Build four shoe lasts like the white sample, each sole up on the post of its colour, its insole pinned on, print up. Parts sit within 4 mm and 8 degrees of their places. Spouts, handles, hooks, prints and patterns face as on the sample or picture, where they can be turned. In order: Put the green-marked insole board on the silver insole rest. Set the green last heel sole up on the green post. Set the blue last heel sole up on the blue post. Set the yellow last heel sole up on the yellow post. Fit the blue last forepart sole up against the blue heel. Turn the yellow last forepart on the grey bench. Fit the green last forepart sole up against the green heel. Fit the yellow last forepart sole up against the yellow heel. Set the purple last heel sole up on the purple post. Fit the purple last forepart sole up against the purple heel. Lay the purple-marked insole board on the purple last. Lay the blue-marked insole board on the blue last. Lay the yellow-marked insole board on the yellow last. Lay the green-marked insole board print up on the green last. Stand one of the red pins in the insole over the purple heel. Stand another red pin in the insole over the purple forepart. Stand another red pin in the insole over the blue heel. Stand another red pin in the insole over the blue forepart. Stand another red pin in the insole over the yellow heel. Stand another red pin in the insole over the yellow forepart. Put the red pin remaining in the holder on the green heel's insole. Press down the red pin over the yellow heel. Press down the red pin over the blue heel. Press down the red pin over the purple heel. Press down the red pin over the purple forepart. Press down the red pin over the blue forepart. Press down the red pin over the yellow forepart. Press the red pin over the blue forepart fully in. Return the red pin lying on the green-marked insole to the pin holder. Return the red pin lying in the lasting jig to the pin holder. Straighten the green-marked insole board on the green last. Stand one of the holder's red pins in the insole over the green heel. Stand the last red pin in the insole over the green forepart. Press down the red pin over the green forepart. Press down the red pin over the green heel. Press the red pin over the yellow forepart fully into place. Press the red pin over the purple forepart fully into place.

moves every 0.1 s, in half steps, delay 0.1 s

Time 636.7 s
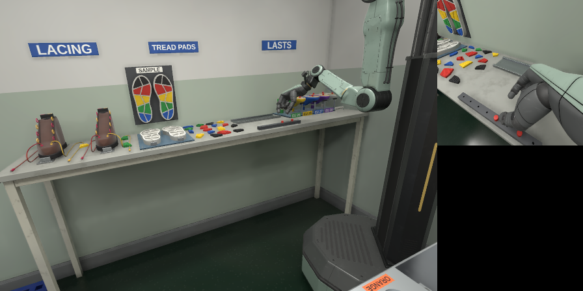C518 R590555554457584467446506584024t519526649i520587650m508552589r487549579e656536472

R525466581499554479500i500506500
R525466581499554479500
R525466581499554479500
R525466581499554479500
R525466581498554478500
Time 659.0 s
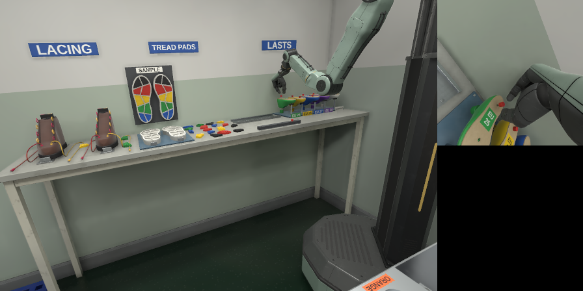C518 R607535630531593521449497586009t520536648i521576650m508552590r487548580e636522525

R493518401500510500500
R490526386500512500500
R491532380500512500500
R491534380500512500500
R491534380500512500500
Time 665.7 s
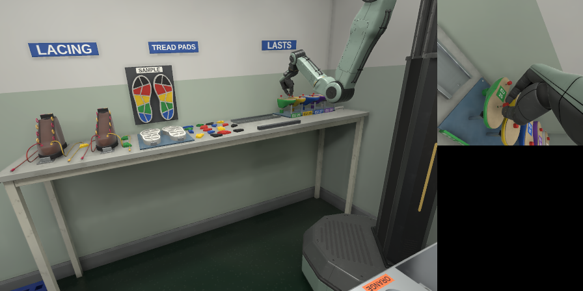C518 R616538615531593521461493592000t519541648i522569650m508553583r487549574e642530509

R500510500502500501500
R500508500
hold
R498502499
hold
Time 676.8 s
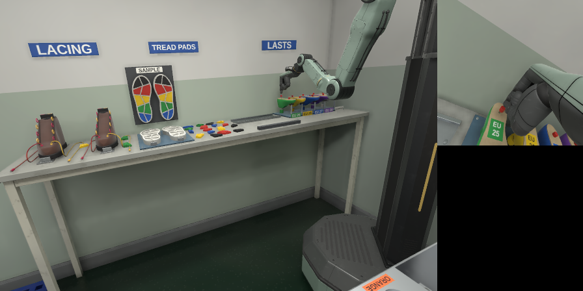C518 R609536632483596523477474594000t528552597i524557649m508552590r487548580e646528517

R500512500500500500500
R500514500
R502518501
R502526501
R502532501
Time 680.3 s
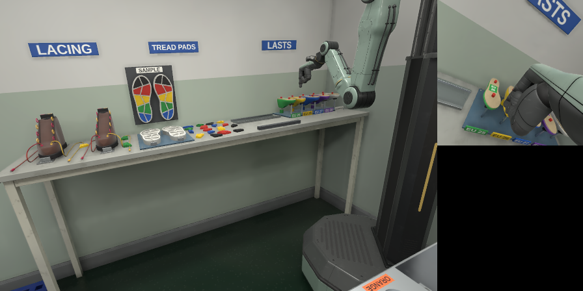C518 R628525596485596524484474595000t528553597i523557649m508552590r487548580e653535491

R513544588503524499500
R510538571503520499500
R507534547503514499500
R505530525503508499500
R502526510
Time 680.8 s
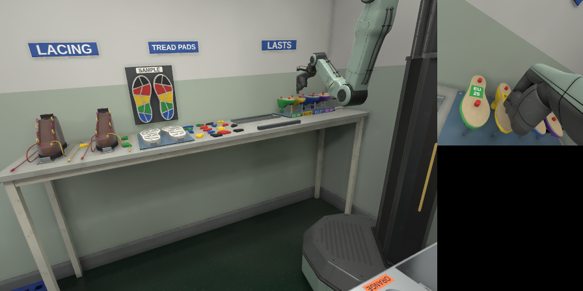C518 R632538618490596526503475597000t528553597i523557649m508552590r487548580e651533500

R502524501
R501514498
hold
hold
hold
R502500501
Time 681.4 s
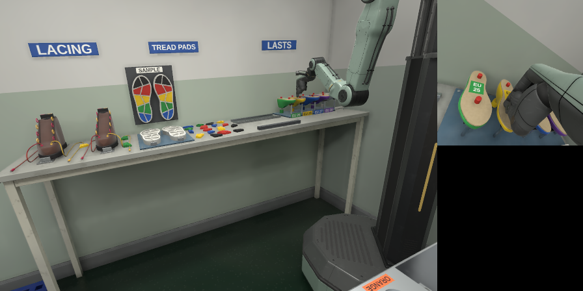C518 R633542620491596527504474596000t528553597i523557649m508552590r487548580e652534499

R505500503
R509500505
R510500503
R508500502
R506500501
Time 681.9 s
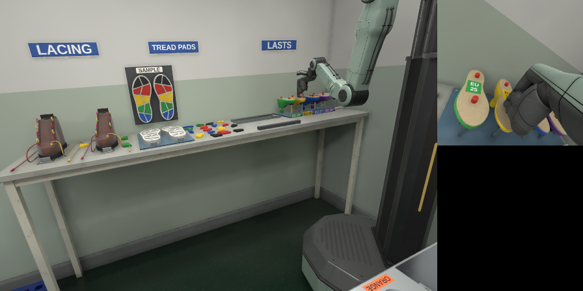C518 R635543620491596527504474596000t528553597i523557649m508552590r487548580e652533499

R504500502
R502500501i500501500
hold
hold
R496486498i499503501
R496474498
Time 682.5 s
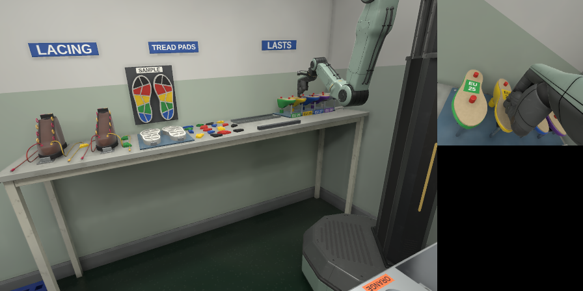C518 R635543621491596527504474596000t527552597i523556648m508552590r487548580e652533499

R512472504500502500500i500502501
R532478512500506500500i500499500
R562484523500510500500i500499500
R590492531500514500500
R607498538500516500500
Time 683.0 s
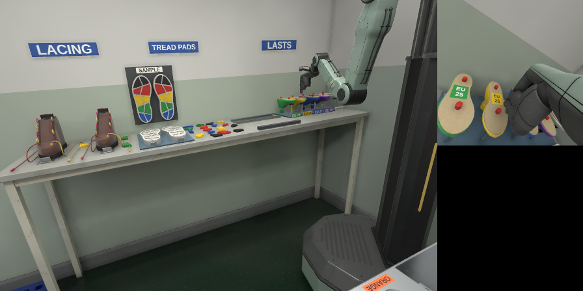C518 R642536623492596527508473596000t528553597i523558649m508552590r487548580e653532504

R615498540500518500500
R616500541500518500500
R615500540500518500500
R605502537501516498500
R592506532501514498500
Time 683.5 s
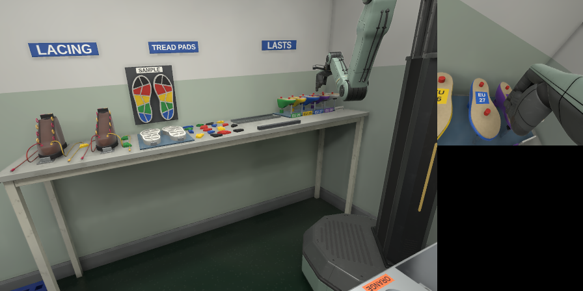C518 R670536633495596528522474594000t528553597i523558649m508552590r487548580e661529514

R563516522501510498500
R536522512501506498500
R513526505
R502524501
R498514499
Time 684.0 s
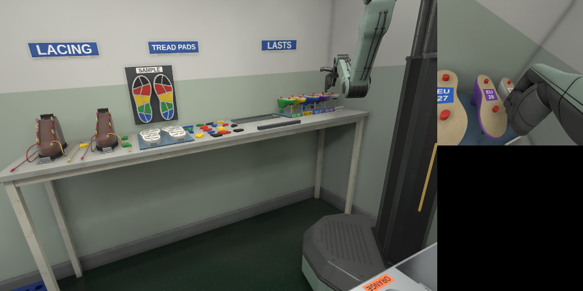C518 R689540639498596528531474592000t528553597i523558649m508552590r487548580e665527518

hold
hold
R496500498
R495500497
R493500496
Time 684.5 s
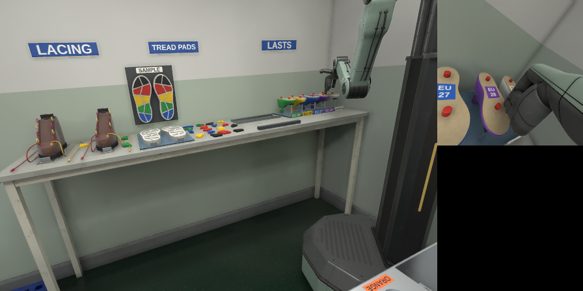C518 R688543639498596528531474592000t528553597i523558649m508552590r487548580e665527517

R493500496
R493500496
R493500496
R494498499
R494498499
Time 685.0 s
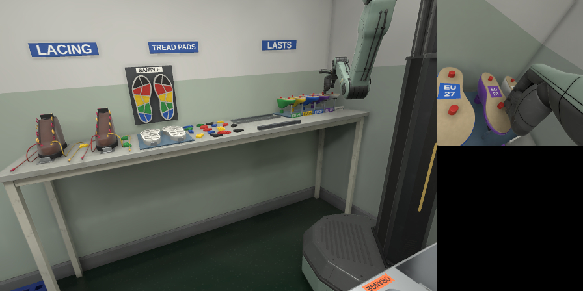C518 R687543638498596528531474592000t528553597i523558649m508552590r487548580e664528515

Ri500499500
Ri500498500
Ri500499500
hold
R500498500
R503488499
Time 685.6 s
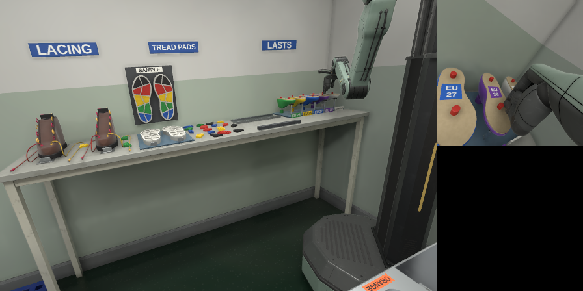C518 R686543638498596528531474592000t528553597i523557649m508552590r487548580e663528515

R506472501
R504454500
R501446494
R490454468
R479468441
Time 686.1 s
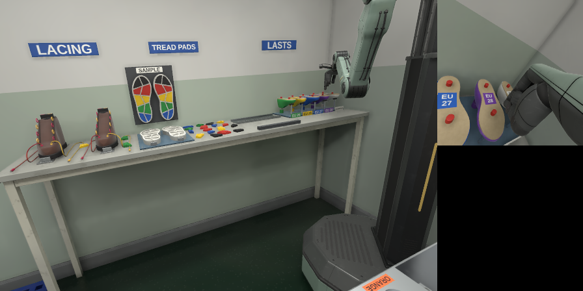C518 R687534638498596528531474591000t528553597i523557649m508552590r487548580e664527518

R470478419
R465480407
R464482405
R463482406
R466484410
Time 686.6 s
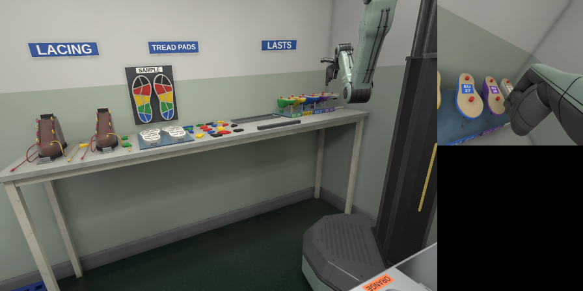C518 R679526616499596529531473591000t528553597i523557649m508552590r487548580e660532504

R469486416
R478488439
R487492464
R494498486
R497502496
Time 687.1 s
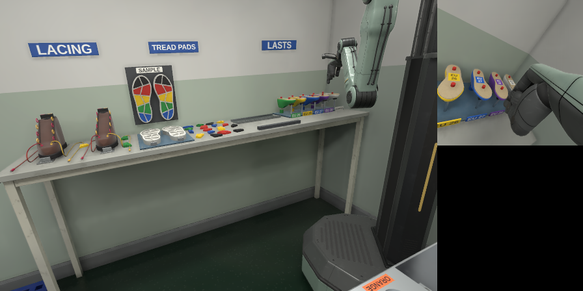C518 R672522597499596529531473591000t528553597i523557649m508552590r487548580e657535490

hold
hold
Ri500501500
Rt499501509i499510503m499500504r500500501
Rt497492533i499531506m499504524r499498515
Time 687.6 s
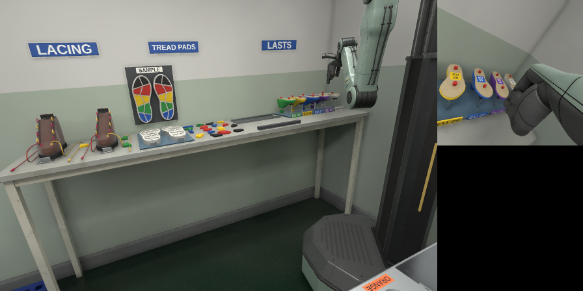C518 R672523597498596528531474591000t528553597i523557649m508552590r487548580e657535490

Rt494465549i500547504m497529549r498510543
Rt494443540i503553497m497556551r497554562
Rt495445518i505536496m499566532r498574547
Rt498469502i504520496r499563518
Rt499486497m500521500r500527500
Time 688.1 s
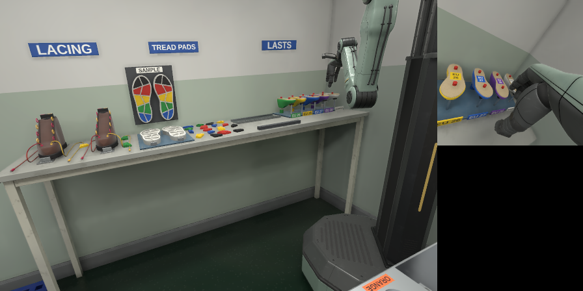C518 R672523597498596528531474592074t521510650i524613652m505593646r484578640e657535490

Rm500507499r500511498
Rt500497499
hold
hold
hold
